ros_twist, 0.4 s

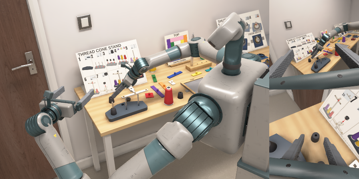R 785 -94 77, 59 29 -75, 44 -90 0, 60. L 557 340 395, 36 -93 -9, -93 -37 3, 128. Base. Camera -315 947 1019, 57 -63 -52, -76 -64 -6

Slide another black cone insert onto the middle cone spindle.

right_twist: {linear: {x: 0.000, y: -0.001, z: -0.005}, angular: {x: -0.01, y: 0.00, z: 0.01}}
right_gripper: {position: 0.060}
left_twist: {linear: {x: 0.000, y: 0.001, z: 0.000}, angular: {x: 0.00, y: 0.00, z: 0.00}}
left_gripper: {position: 0.128}
cmd_vel: {linear: {x: 0.000, y: 0.000}, angular: {z: 0.000}}
